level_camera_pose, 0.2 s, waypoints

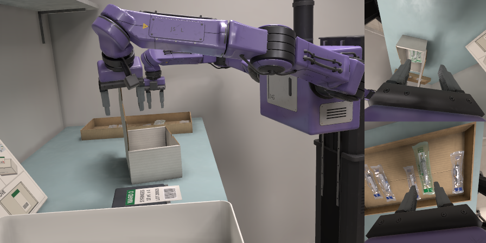R -135 280 1608, 0 100 9, 100 0 0, 44. L -151 150 879, -8 86 50, -98 3 -22, 70. Base. Camera 391, -2 22 98, 100 7 0
R466570652500600509600500500044 L462537470492586550402503478070 B500500500

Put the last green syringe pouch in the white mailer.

R466574659500599510600500500044
